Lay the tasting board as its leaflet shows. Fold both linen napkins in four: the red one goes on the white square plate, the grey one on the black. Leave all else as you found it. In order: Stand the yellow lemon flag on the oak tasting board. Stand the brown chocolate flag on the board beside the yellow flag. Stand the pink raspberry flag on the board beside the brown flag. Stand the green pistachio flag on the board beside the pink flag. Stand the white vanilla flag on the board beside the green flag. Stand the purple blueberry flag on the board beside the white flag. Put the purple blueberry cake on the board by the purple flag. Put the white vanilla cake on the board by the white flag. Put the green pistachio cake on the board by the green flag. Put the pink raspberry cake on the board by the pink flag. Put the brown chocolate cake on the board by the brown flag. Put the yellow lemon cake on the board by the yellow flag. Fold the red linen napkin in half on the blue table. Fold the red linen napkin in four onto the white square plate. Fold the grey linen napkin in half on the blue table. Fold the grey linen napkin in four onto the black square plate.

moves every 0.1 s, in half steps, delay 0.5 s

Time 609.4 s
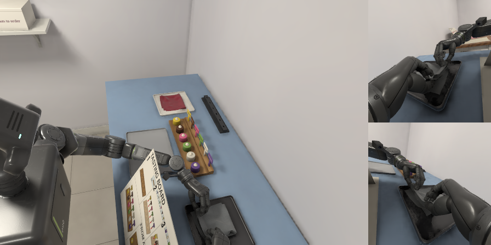C541 R539731349482575563544449574003t515539623i524557625m506557625r490540562l478540555e478707254 L532731373518575437424552540005t515462623i524441625m506442625r490459561l479460556e432705435

Rl501499501 L498496499r500500502
hold
R498496499 L498496499
L498496499l501501501
R496494501
hold
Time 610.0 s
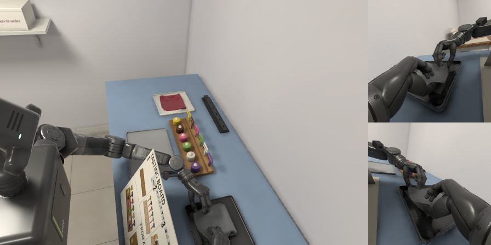C541 R539731349482575563544449574017t515531624i524563625m506563626r490540566l478540559e478707254 L532731373518575437424552540019t515470625i524436625m507436625r490460565l478460559e432705435

L498496501
R495498496 L493496502
R489496495 L489494503
R485494494 L486494506
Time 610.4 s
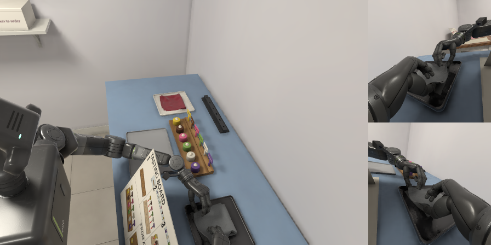C541 R539730349482575563544449574016t515531624i524563625m506563625r490540566l479539559e478707253 L532731373518575437424552540019t515470625i524436625m507436625r490460566l478461559e432705435

R483494493e495496482 L483494508
R481494493 L483496508
R481494493 L482494505
R486494492 L484494506
